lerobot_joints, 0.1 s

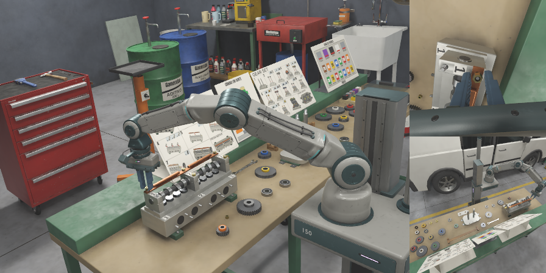R joints 48 54 -26 60 22 71 89, 390 -573 191, 0 0 -100, 33 -94 0, 20. Torso joints 571. Base. Camera 1106 507 906, -63 -67 -40, -70 71 -9
{"j1.pos": 47.6, "j2.pos": 54.1, "j3.pos": -26.5, "j4.pos": 59.6, "j5.pos": 22.4, "j6.pos": 70.9, "j7.pos": 89.3, "grip.pos": 18, "t1.pos": 570.8, "forward.pos": 0.0, "left.pos": 0.0, "turn_left.pos": 0.0}

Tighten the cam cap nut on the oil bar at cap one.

{"j1.pos": 50.3, "j2.pos": 53.2, "j3.pos": -20.4, "j4.pos": 59.6, "j5.pos": 17.2, "j6.pos": 70.0, "j7.pos": 61.8, "grip.pos": 18, "t1.pos": 570.8, "forward.pos": 0.1, "left.pos": 0.0, "turn_left.pos": 0.0}
